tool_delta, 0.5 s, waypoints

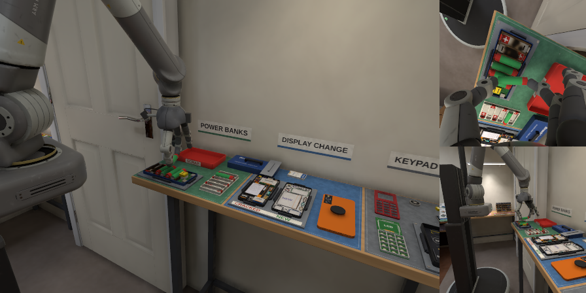R -153 331 801, -1 100 4, 15 -4 99, 59, tips 0 -42 175, 30 105 172, 0 40 178, -30 102 173. Base. Camera 406, 1 35 94, 100 -2 0

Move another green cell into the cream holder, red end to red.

R379511504498505409485t500517496i500492504m500473493r500494503 B500500500
